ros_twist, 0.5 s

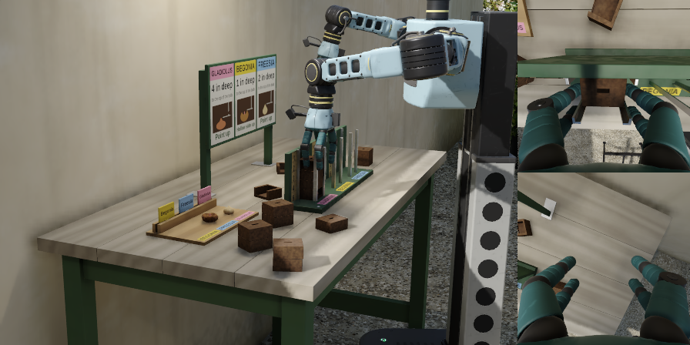R 351 -369 239, 26 0 -97, 0 -100 0, 74, tips 19 -45 131, 19 45 131, -19 45 131, -19 -45 131. L 382 268 111, 2 2 -100, -39 -92 -3, 51, tips 19 33 131, 19 -35 131, -19 -43 131, -19 43 131. Base. Camera 473 1998 498, 3 -97 -24, -100 -3 0

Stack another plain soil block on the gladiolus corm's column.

right_twist: {linear: {x: 0.000, y: 0.000, z: 0.000}, angular: {x: 0.00, y: 0.00, z: 0.00}}
right_gripper: {position: 0.074}
right_thumb: {thumb_x: 0.000, thumb_y: 0.000, thumb_z: 0.000}
right_index: {index_x: 0.000, index_y: 0.000, index_z: 0.000}
right_middle: {middle_x: 0.000, middle_y: 0.000, middle_z: 0.000}
right_ring: {ring_x: 0.000, ring_y: 0.000, ring_z: 0.000}
left_twist: {linear: {x: -0.001, y: 0.005, z: 0.072}, angular: {x: 0.00, y: 0.00, z: -0.01}}
left_gripper: {position: 0.064}
left_thumb: {thumb_x: 0.000, thumb_y: 0.022, thumb_z: 0.000}
left_index: {index_x: 0.000, index_y: -0.028, index_z: 0.002}
left_middle: {middle_x: 0.000, middle_y: -0.005, middle_z: 0.000}
left_ring: {ring_x: 0.000, ring_y: 0.005, ring_z: 0.000}
cmd_vel: {linear: {x: 0.000, y: 0.000}, angular: {z: 0.000}}
